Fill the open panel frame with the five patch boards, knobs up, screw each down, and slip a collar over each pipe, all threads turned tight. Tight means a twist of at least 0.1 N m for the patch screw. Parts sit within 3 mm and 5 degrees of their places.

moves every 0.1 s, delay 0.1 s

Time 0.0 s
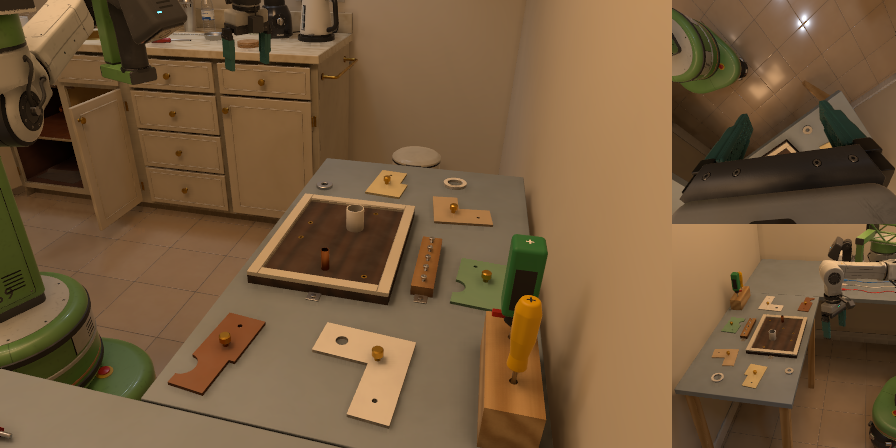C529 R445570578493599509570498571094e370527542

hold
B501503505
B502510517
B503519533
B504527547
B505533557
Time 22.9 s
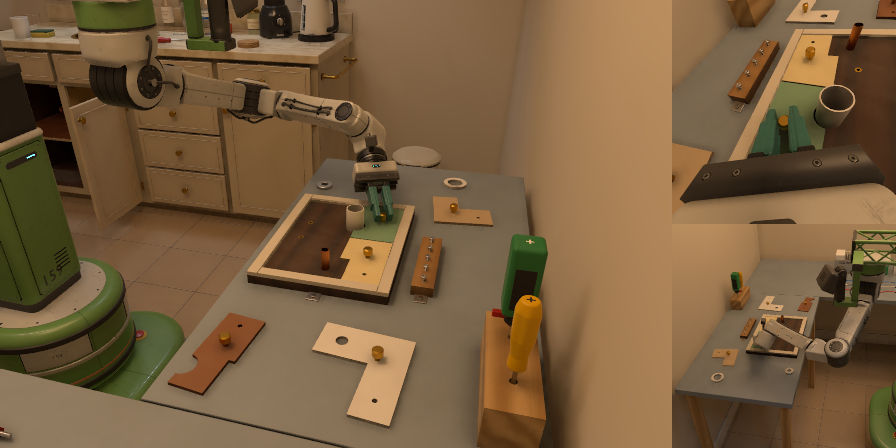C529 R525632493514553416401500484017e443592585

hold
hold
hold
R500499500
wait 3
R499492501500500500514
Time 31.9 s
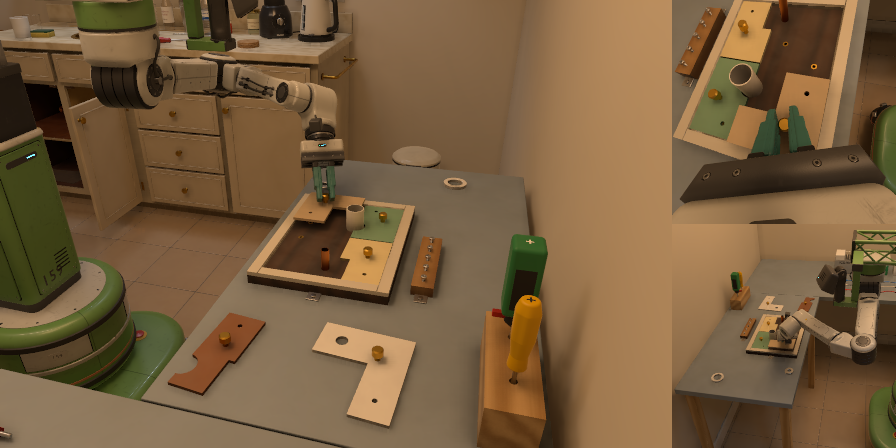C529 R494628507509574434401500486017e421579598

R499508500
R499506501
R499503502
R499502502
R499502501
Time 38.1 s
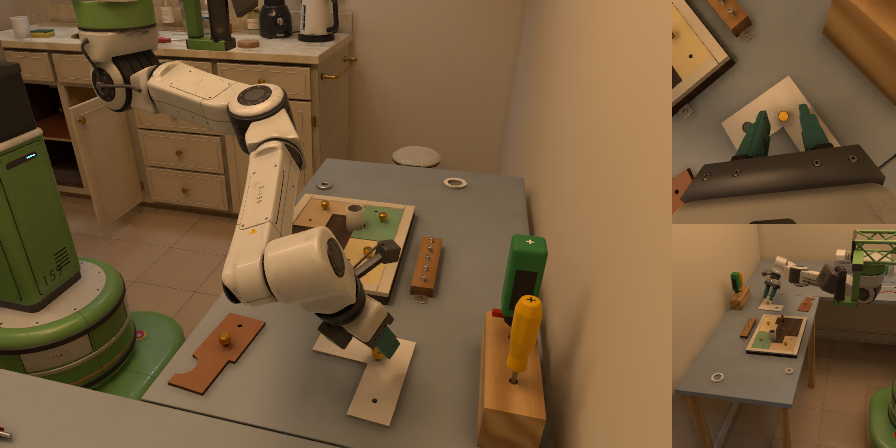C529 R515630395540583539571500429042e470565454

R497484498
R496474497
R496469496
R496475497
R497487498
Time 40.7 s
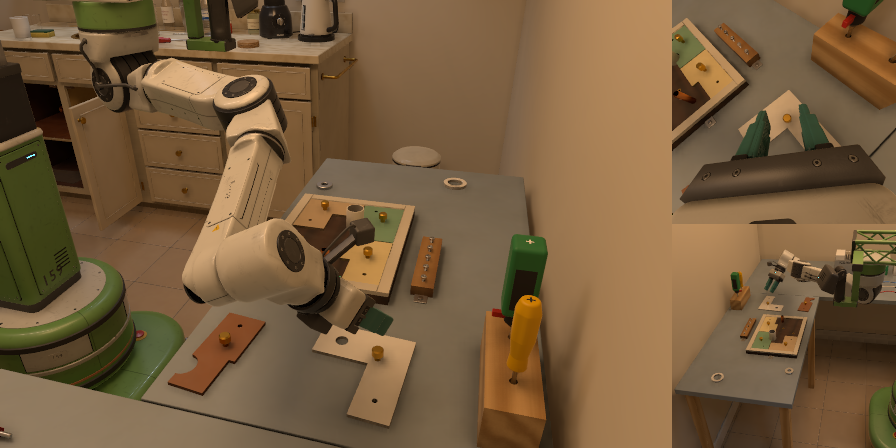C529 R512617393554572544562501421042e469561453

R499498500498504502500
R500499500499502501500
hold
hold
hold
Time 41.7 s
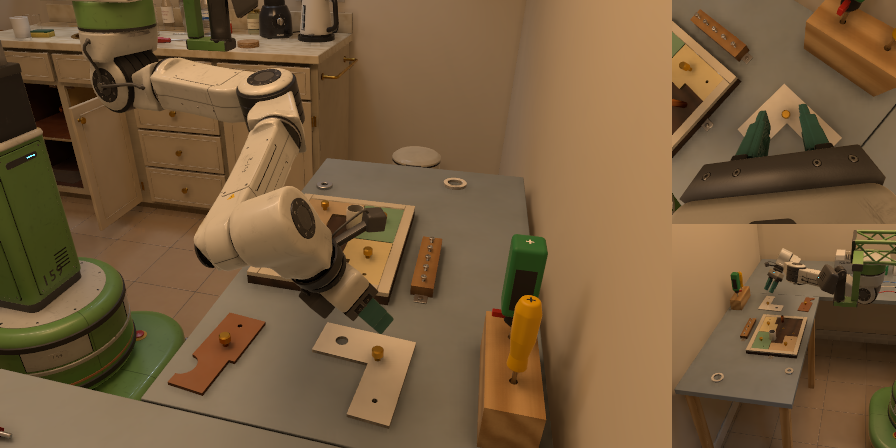C529 R513617394548581533557500418042e473560458

hold
R500499500
hold
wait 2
R499500500499504500500
R500502501499509500500
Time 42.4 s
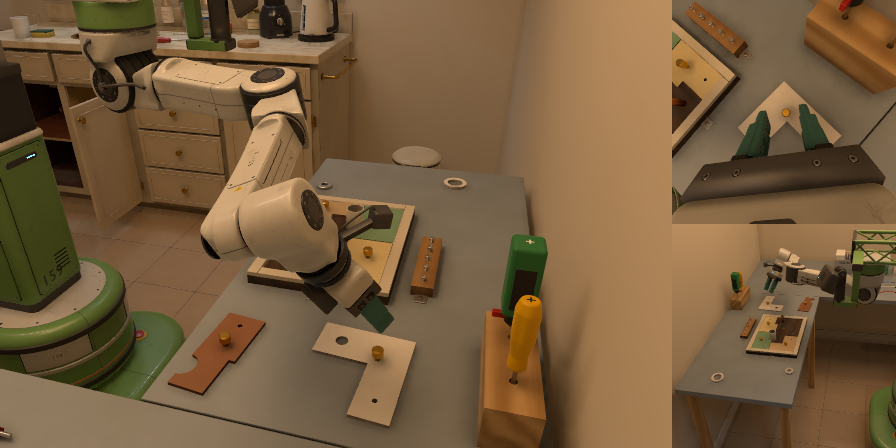C529 R513617394546583532556500417042e475559460

R502512503500511500500
R504524503500511500500
R505529503500507500500
R505527503
R503517502
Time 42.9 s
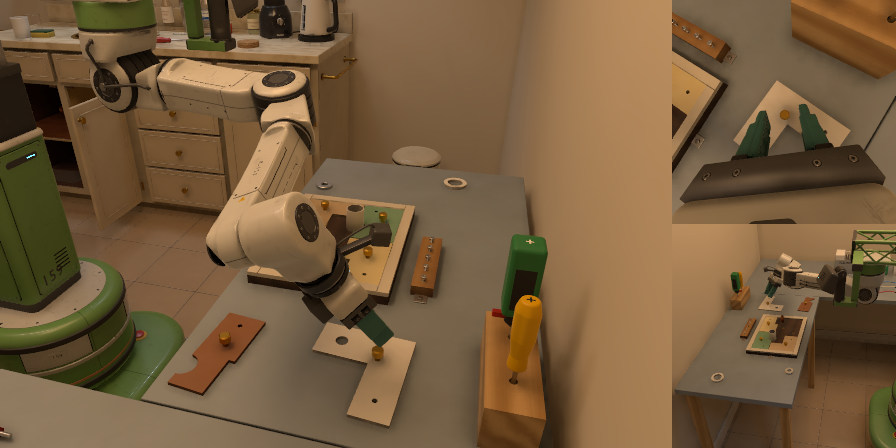C529 R514625395551583524542500409042e478563465

R502507501
hold
hold
hold
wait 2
R501506501
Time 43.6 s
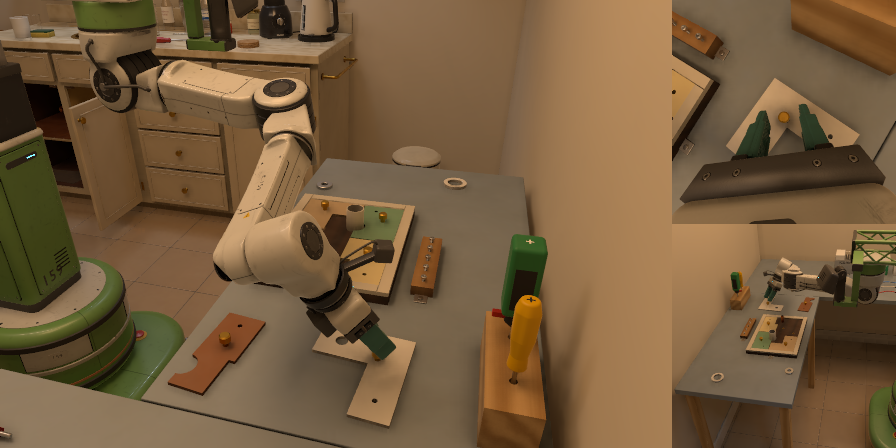C529 R515630395551583524542500409042e478565466

R502512503
R503516504
R503514503
R502509502
hold
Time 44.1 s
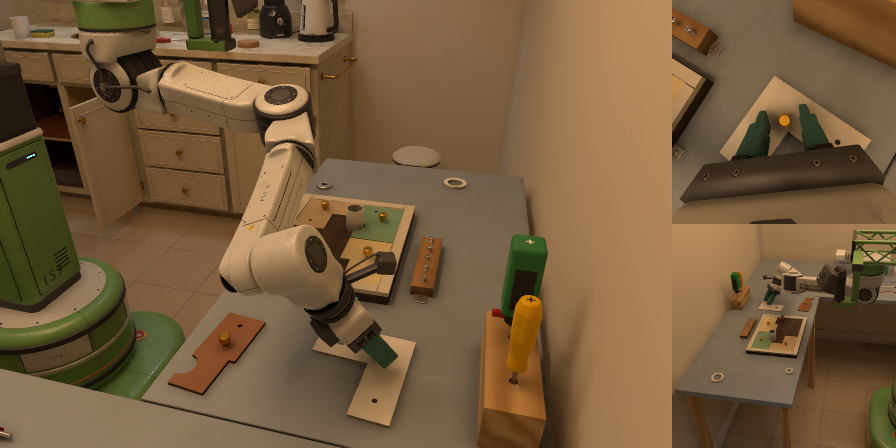C529 R516636396551583524542500409042e478569466

R500500500
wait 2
R500499500500500500460
R500499500500500500460
R500500500500500500460
hold
R500500500500500500467
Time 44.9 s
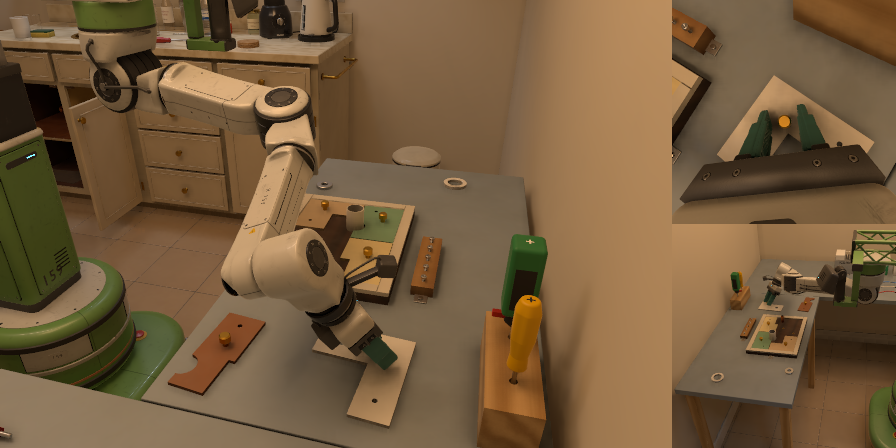C529 R517637397551583524542500409028e478569466

hold
hold
hold
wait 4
Re500508502
Re500517504
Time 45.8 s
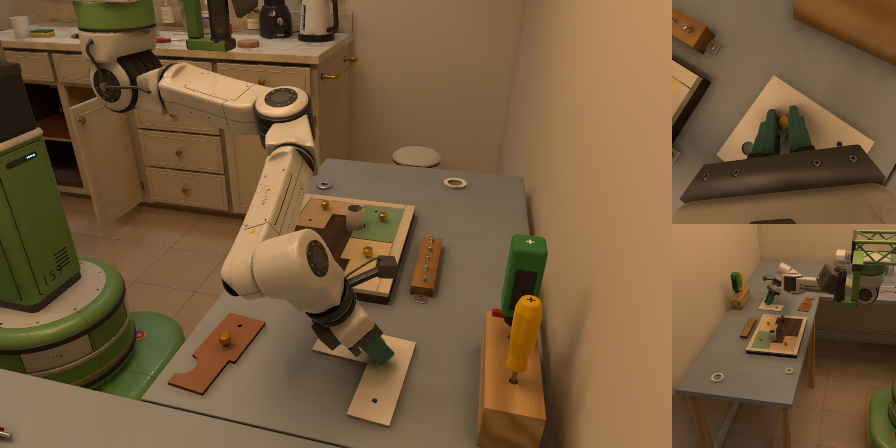C529 R517637396551583524542500409017e478571466

Re498524504
Re497524503
R499498500e497519502
R499492500e500504501
R500483500
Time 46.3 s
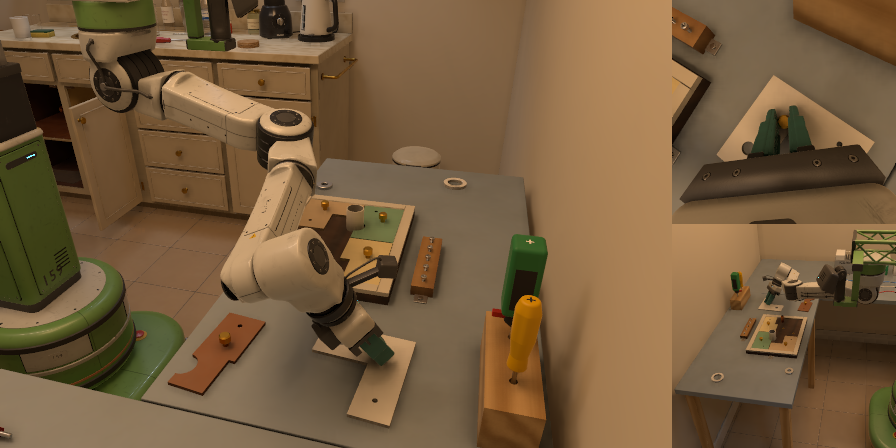C529 R516637397551583524542500409017e477580468

R500468500500501500500
R499456502500504500500
R496458509500513500500e514484525
R493469516500524500500e519492542
R491483520500530500500
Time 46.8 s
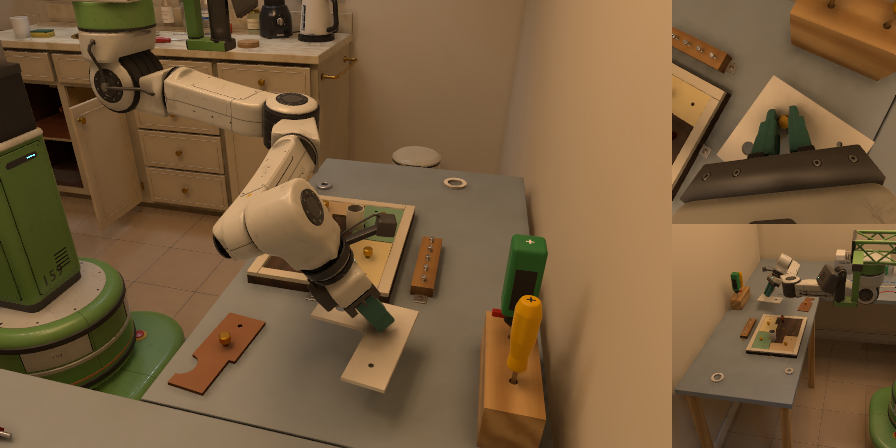C529 R515619399554583516529500404017e483572478

R490494520500532500500
R489500520501533500500
R488500521500534501500
R487500521500534501500
R487501521500533500500
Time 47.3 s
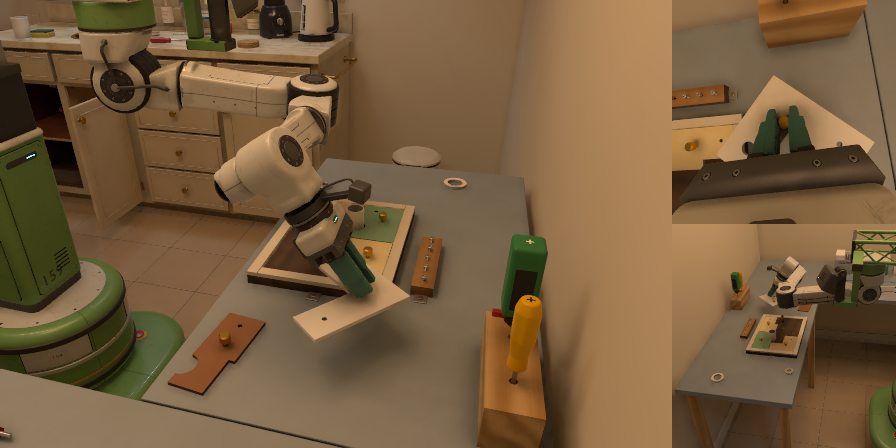C529 R510615409554583485474500403017e488571503

R486500521500533500500
R485500522500533501500
R485500523500533501500
R485500523500533500500e489491549
R485500523500533500500
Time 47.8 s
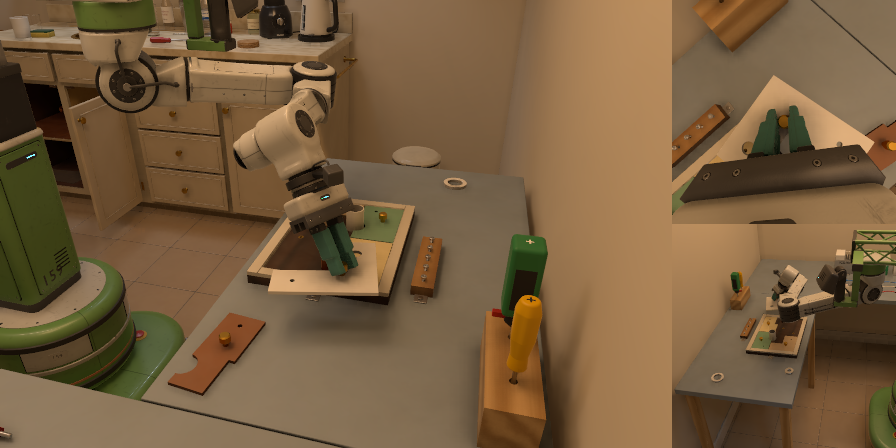C529 R502616421535583456422500437017e486570532

R485499524500533500500
R484499525500533501500e486501534
R484499525501533501500e487517526
R484500525501534500500e489514520
R484499526500534500500e491509515
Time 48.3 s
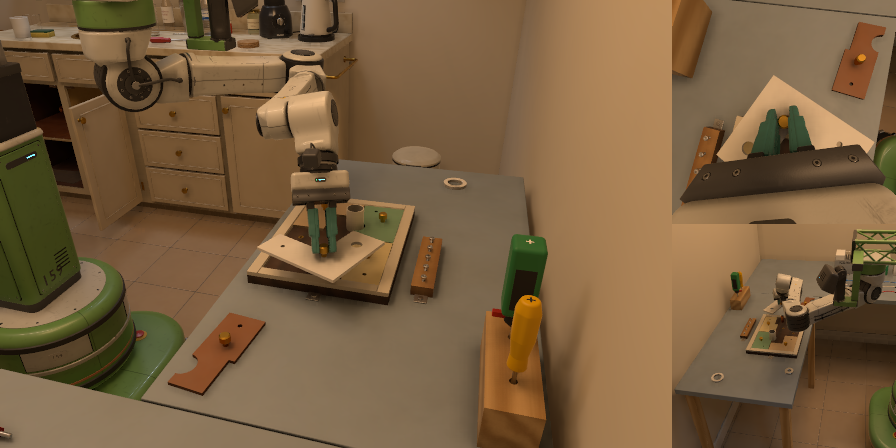C529 R494616434503583444400500494017e479570552

R484499527500533501500e493507511
R484499528501533501500e496504506
R484498528501534500500
R484499529501534500500
R485499529501533501500
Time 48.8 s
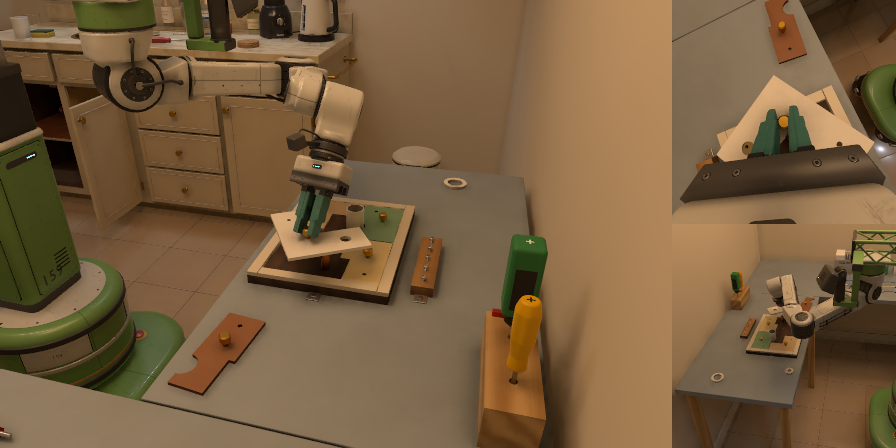C529 R485615449470583452416501554017e475573558

R487499527501531501500
R490505520501523500500
R494509512501514500500
R498507505
R499503502501502500500
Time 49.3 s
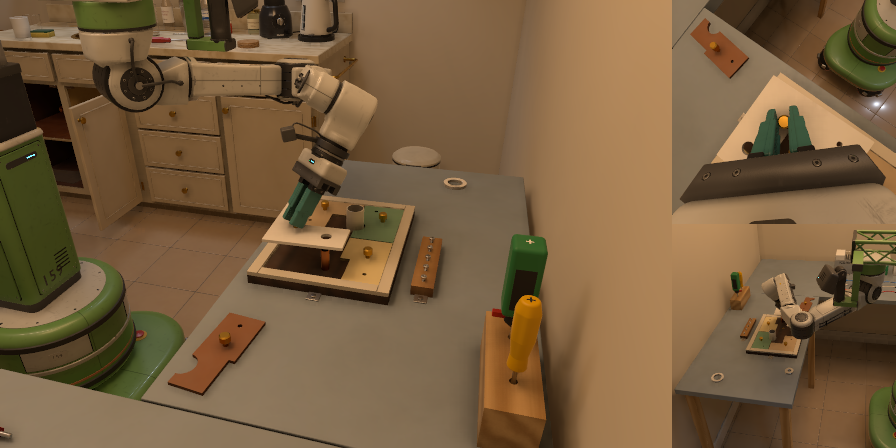C529 R479617461452583472450500587017e476574557

hold
hold
hold
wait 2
R500506500
R501513500
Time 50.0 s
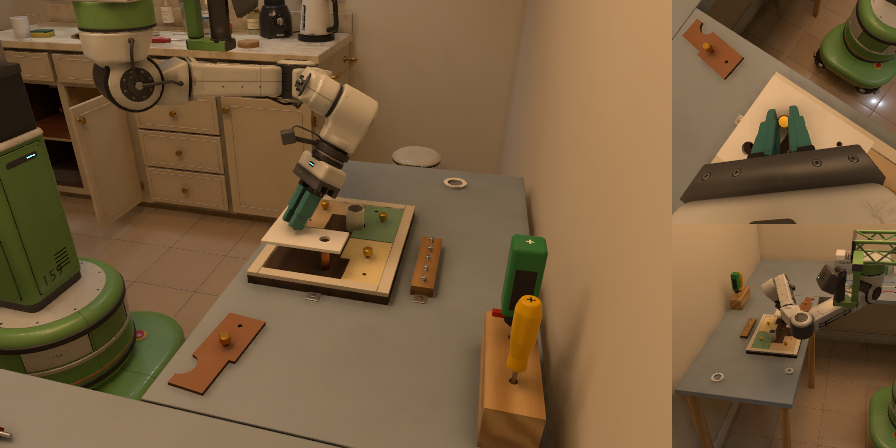C529 R479618461451583473451500587017e476574557

R500522500
R500527500
R500522500
R500514500
R500509500
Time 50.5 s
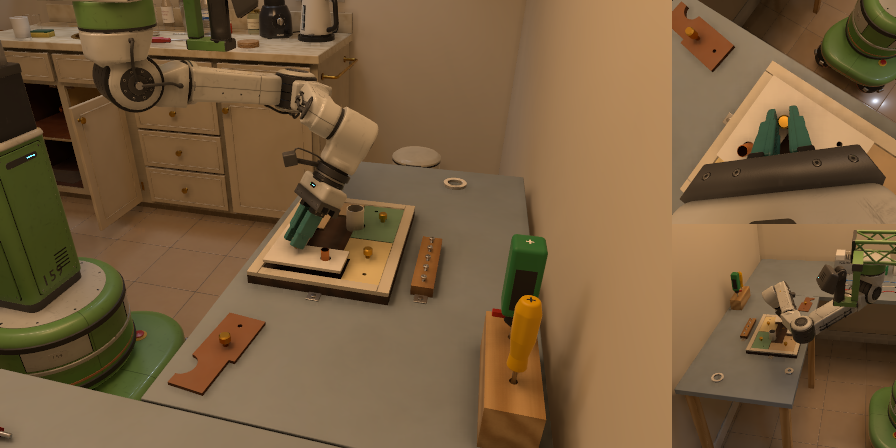C529 R479629461451583473451500587017e475580557

R499507500
R498504500
R497502499
R498501499
R499501500
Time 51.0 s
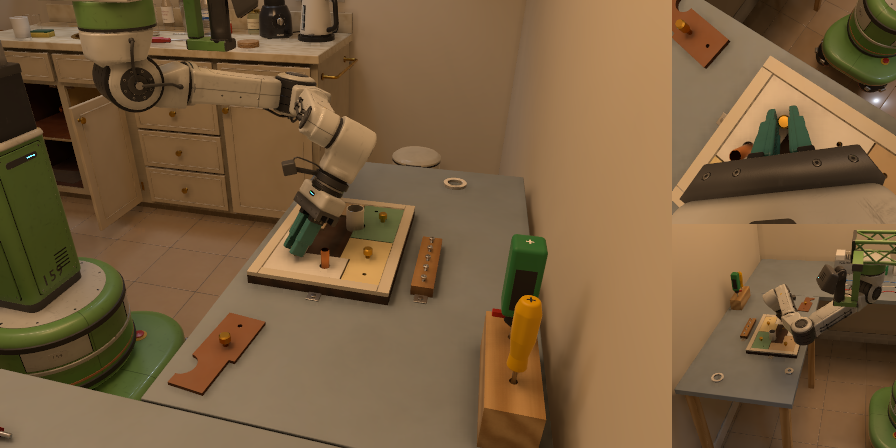C529 R478632461452583473451500587017e474582557

hold
R499501500
hold
hold
R499500500500500501511
R500499500
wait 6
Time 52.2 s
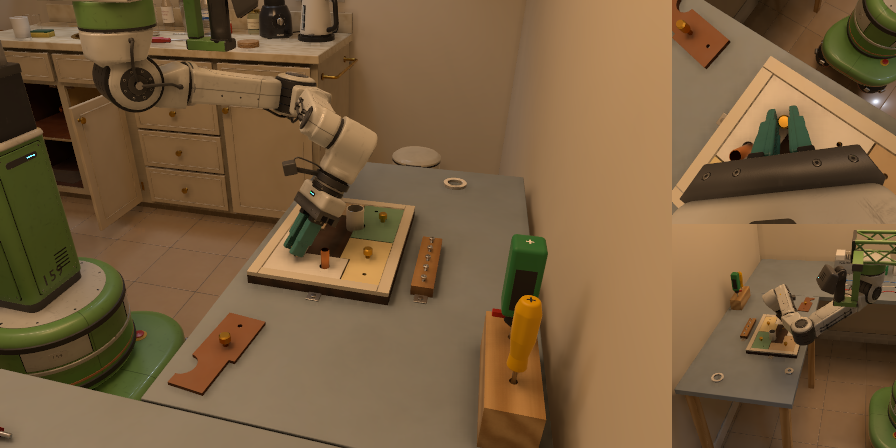C529 R478632461451583473451499587017e474582556

hold
hold
hold
R500493500
R501483501
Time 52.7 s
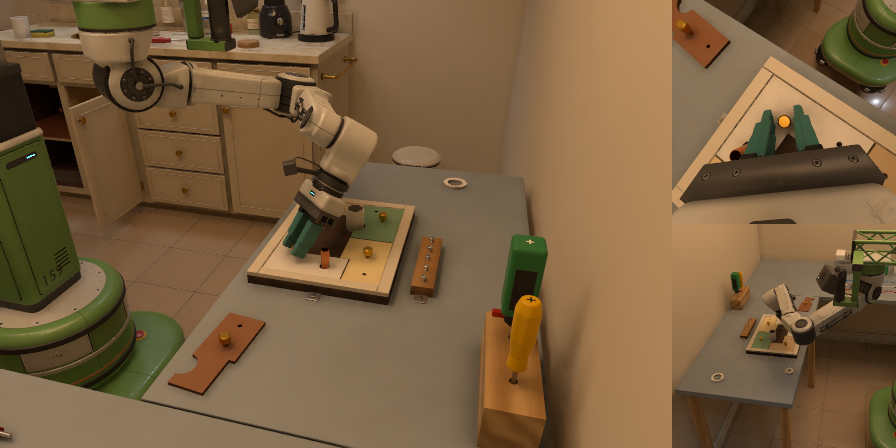C529 R478632461451583473451499587028e474581556

R503469502
R505460503
R504463502
R502471501
R501483501
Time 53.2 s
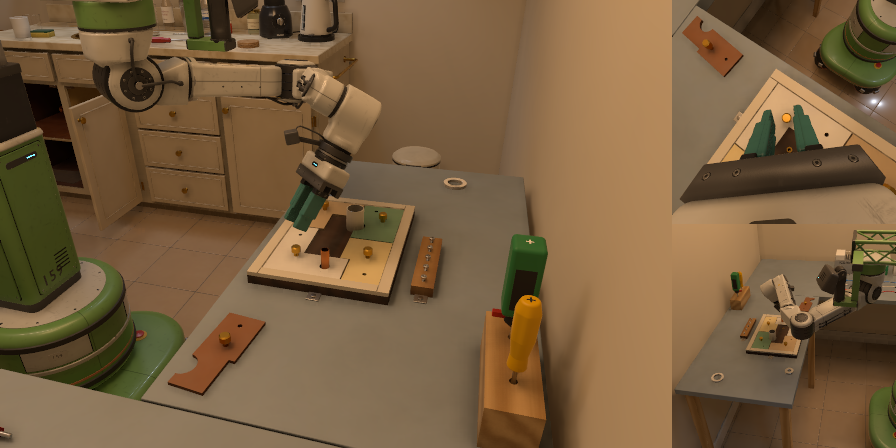C529 R480615462451583473451500587028e476571557

hold
R500499500
hold
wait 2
R500498500
R500492500e499493501
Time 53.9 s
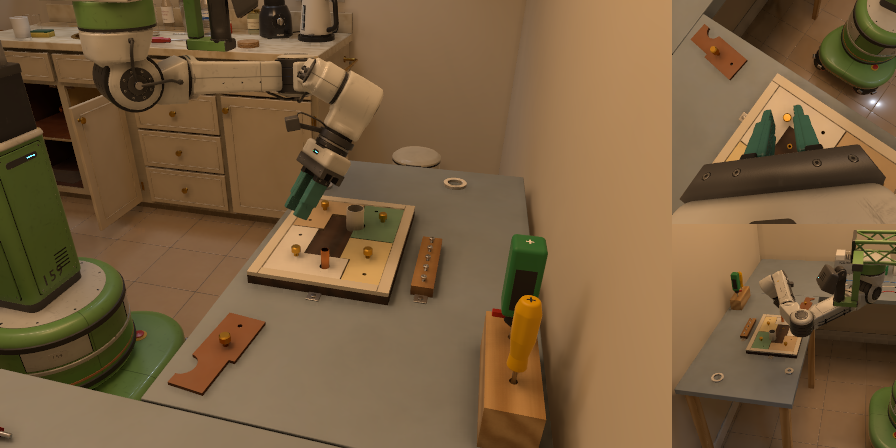C529 R480612462451583473451499587028e476570557

R500484500e499485501
R500478500e499477501
R500474500e500475501
R500470500e500474501
R500474500e500476500
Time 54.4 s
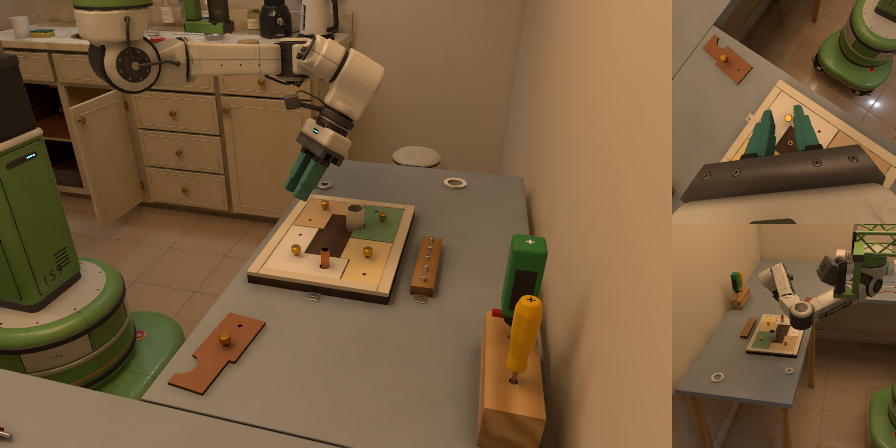C529 R480601462451583473451500587028e476562557

R500477500e500477501
R500480500e500480501
R500483500e500483500
R499488500e499486501
Re499492501
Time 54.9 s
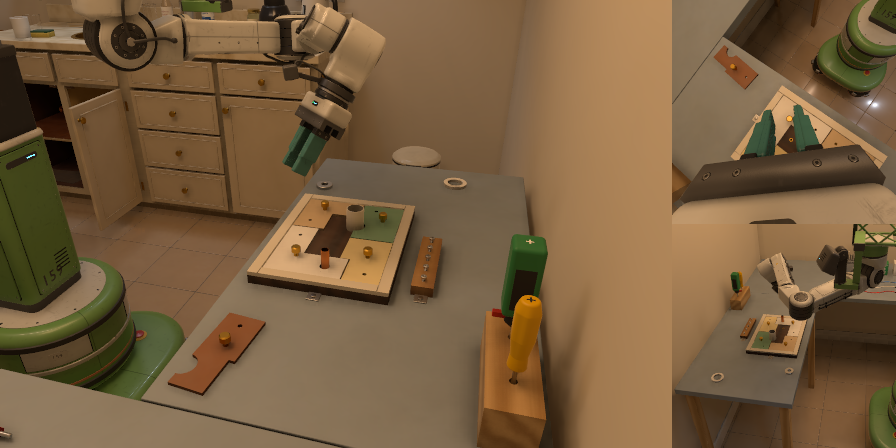C529 R480590462451583473451499587028e476550557

R500499500
hold
hold
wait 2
R498499497
R494500492499500501500e502499497
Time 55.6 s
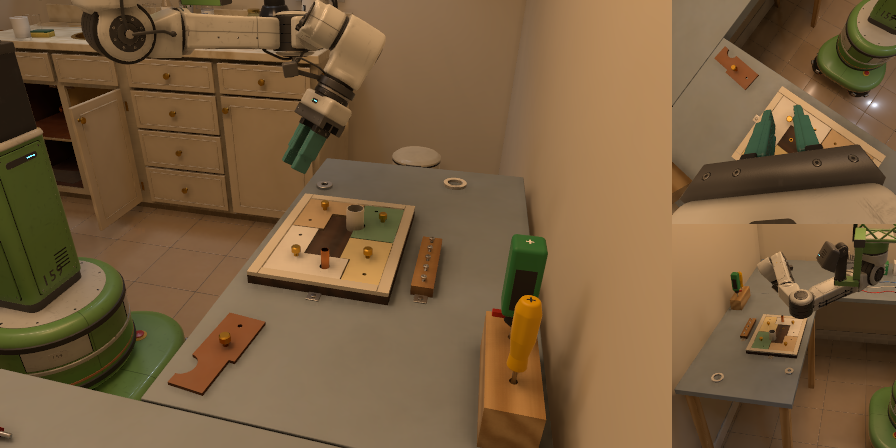C529 R480589462451583473451499587028e476548557

R488500485498500503500e504496494
R483500479497501505500e506493491
R478500474495501506500e507490489
R473501471494501508500e508490486
R468500467494500510500e509490483
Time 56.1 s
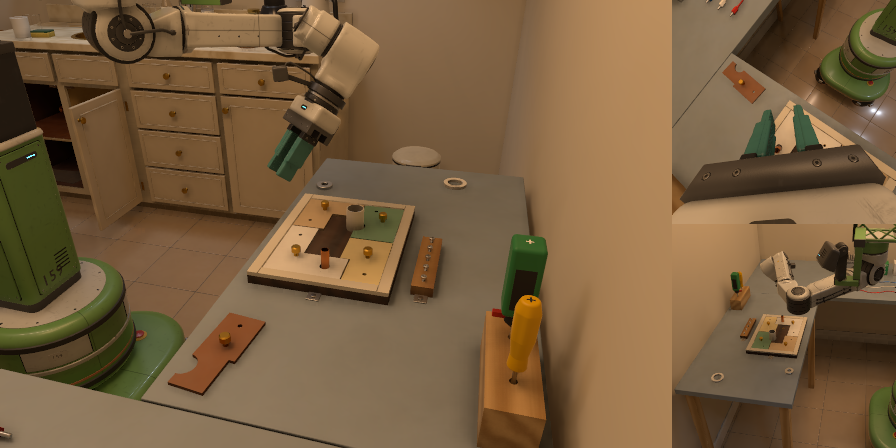C529 R473589453445578469452501587028e479545553

R465499464494499511500e510487479
R464500463494497512500e510484477
R463501463494495513500e510483475
R464501463495493513500e509483473
R467502463497490512500e508483471
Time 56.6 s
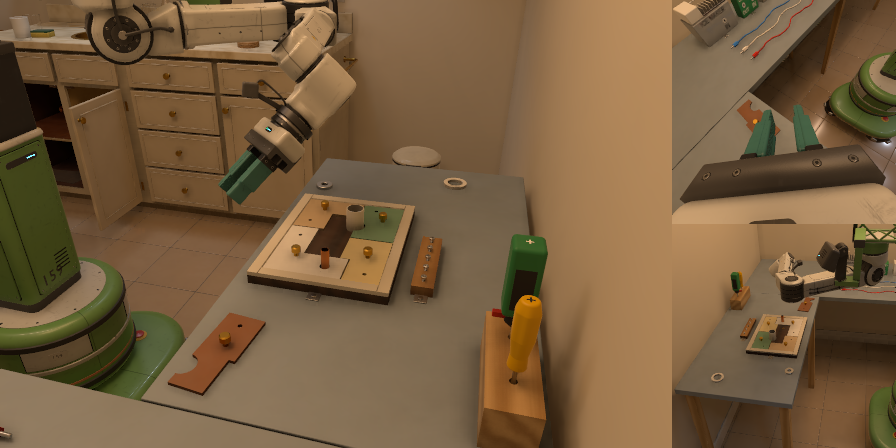C529 R454590434432561459449500586028e484537541

R472505464498488511500e506480471
R477508467499486510500e505480469
R483511469501484508500e504481469
R489515473503482505500e502480469
R496519477504481502500e500481470
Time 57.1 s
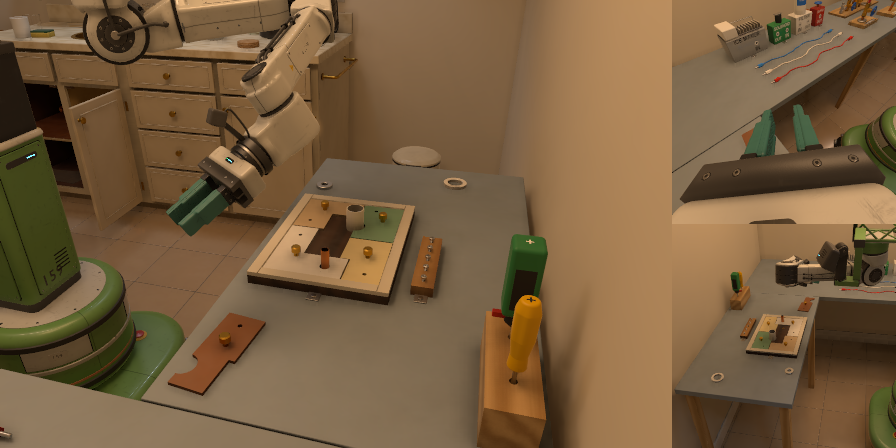C529 R440594415433546442431490572028e487527524

R503520481505480500500e498480470
R509521485505481498500e497480470
R513522490506481495500
R517522495506482494500
R519520499506484493500
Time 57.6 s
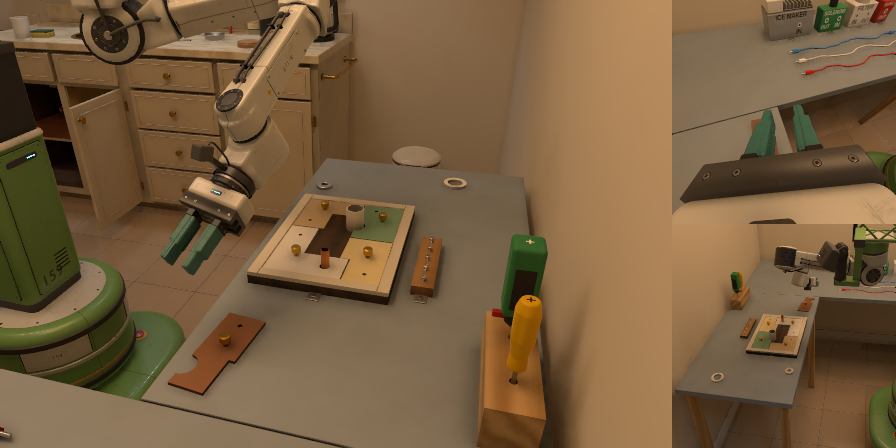C529 R443606405460554426409486539028e486515505

R521517502506485492500
R519514504505487492500e494488482
R518511505504489493500e495492486
R516508505504491494500e496493489
R511505504503494495500e496494490
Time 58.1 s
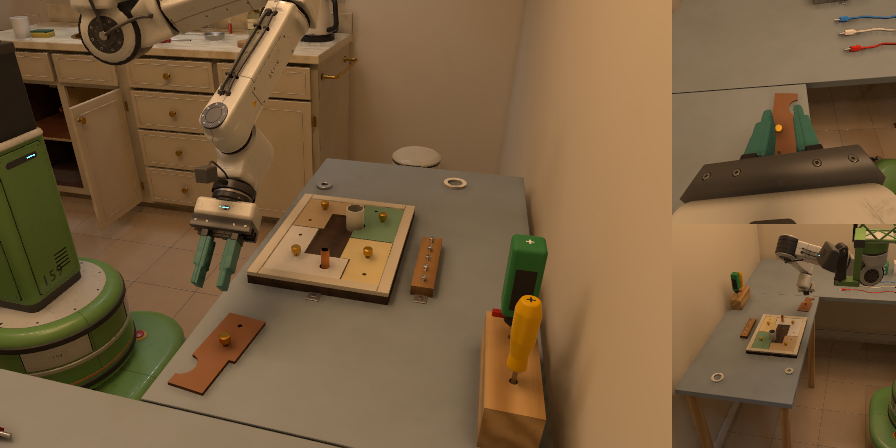C529 R454614407487565425401497514028e483509497

R507504503502496497500e498496494
R503501501
hold
hold
R499501500500500500514
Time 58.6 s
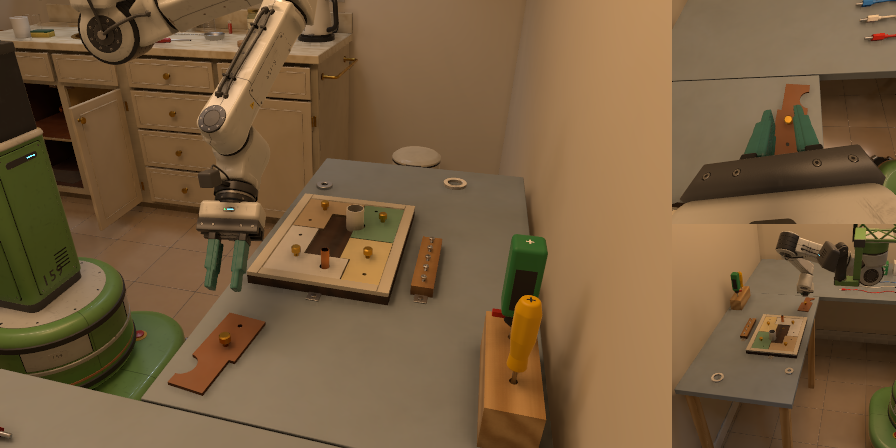C529 R457616408493567426400500509028e483508495

R499507498
R499514495
R499524493
R499530492
R499524493
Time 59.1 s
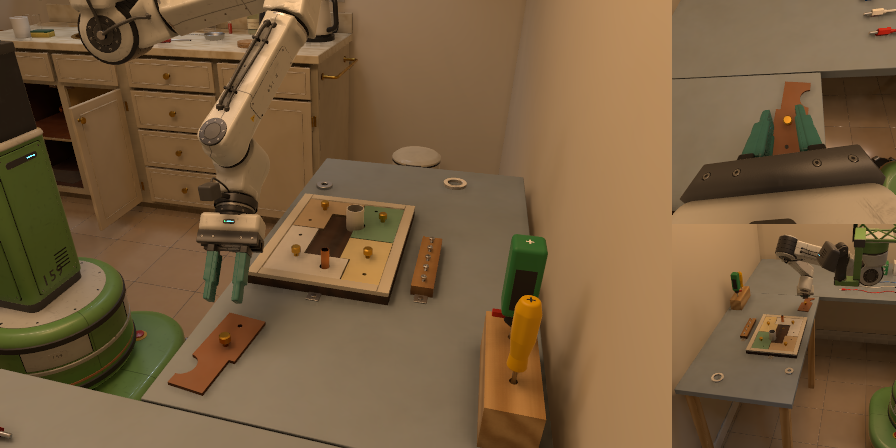C529 R456624405493567426400500509041e485518492

R500513496
hold
R499501500
hold
hold
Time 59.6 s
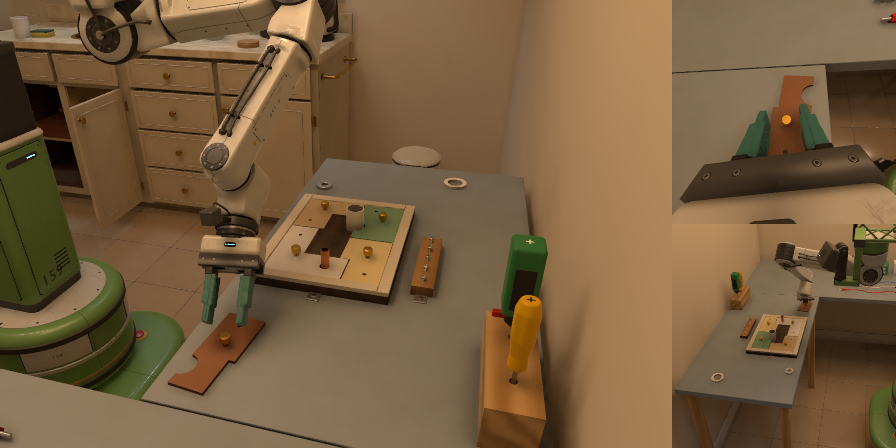C529 R457629404493567426400500509042e485522490

hold
R500505498
R500512495
R499516494
R499515495
